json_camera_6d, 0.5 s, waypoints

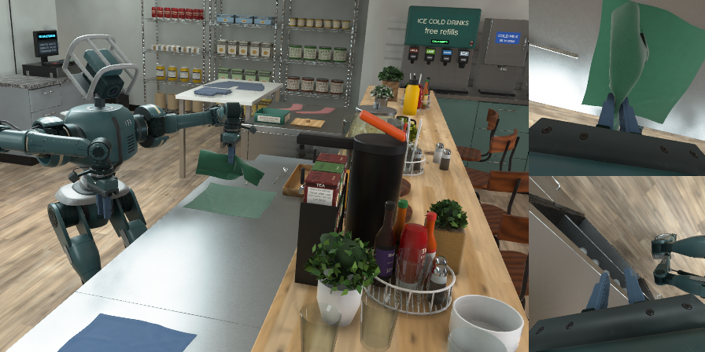R -504 116 1576, -4 94 33, -72 -26 64, 26. L -134 -65 2051, -5 94 33, -20 31 -93, 10. Base. Camera 749, 4 -95 -32
{"right": {"position": [-0.504, 0.116, 1.576], "rotation": [-0.690, 0.208, -0.693, -0.722, -0.257, 0.642], "gripper": 0.026}, "left": {"position": [-0.134, -0.065, 2.051], "rotation": [0.978, 0.110, -0.179, -0.205, 0.315, -0.927], "gripper": 0.010}, "base": [0.000, 0.000, 0.000]}

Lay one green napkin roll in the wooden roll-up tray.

{"right": {"position": [-0.504, 0.116, 1.576], "rotation": [-0.690, 0.208, -0.693, -0.722, -0.257, 0.642], "gripper": 0.026}, "left": {"position": [-0.134, -0.065, 2.051], "rotation": [0.978, 0.110, -0.179, -0.205, 0.315, -0.927], "gripper": 0.008}, "base": [-0.040, 0.073, 0.000]}
